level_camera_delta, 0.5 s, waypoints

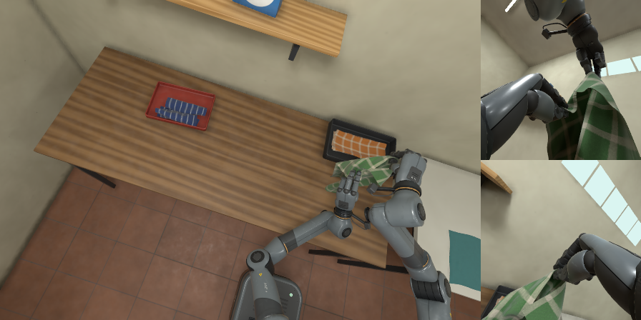R 577 662 267, 26 77 58, 40 -63 67, 0, tips 16 36 125, 24 49 124, 6 48 125, -14 42 56. L 516 787 239, 35 -18 92, 57 82 -5, 0, tips 17 -38 125, 24 -52 125, 6 -51 125, -14 -42 57. Base. Camera 1146, 11 94 33, 99 -11 0

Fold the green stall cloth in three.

R512502488506488503500t502516495i499494498m500495498r500500500 L474474505482510521500t502484495i499509497m500505498r500501500 B500500500
